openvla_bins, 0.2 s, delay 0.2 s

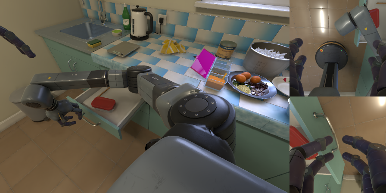R -413 124 739, 10 46 88, -75 62 -24, 20, tips 22 -19 176, 22 20 176, -22 20 176, -22 -20 176. L -419 -89 340, 0 70 71, 54 -60 59, 151, tips 22 88 176, 22 -88 176, -22 -88 176, -22 88 176. Camera 748, 0 -70 -71

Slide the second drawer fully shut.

126 155 150 139 148 140 10 128 131 129 128 126 128 128 126 128 128 130 128 128 128 128 128 128 128 255 128 128 128 128 128 128 128 128 128 128 128 128
